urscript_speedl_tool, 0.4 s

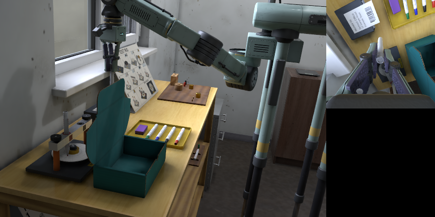R -167 249 1183, 2 100 -1, 80 -2 -60, 12. Base. Camera 521, 2 32 95, 100 -7 0

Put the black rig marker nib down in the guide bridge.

speedl(in_tool([0.000, 0.000, 0.000, 0.00, 0.00, 0.00]), a=5)
rq_move(254)
set_base([0.000, 0.185, 0.005])
